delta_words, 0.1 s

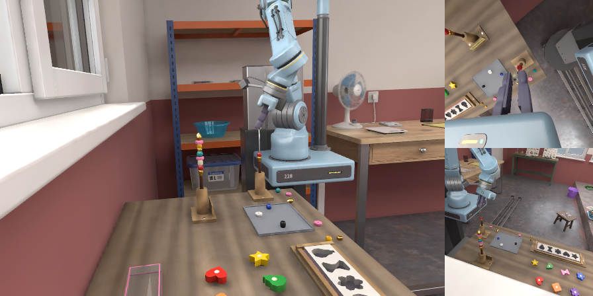R 103 112 920, -41 91 10, 25 0 97, 11. Camera 330, -1 19 98, 100 4 0

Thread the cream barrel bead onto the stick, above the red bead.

R down 12 close 11
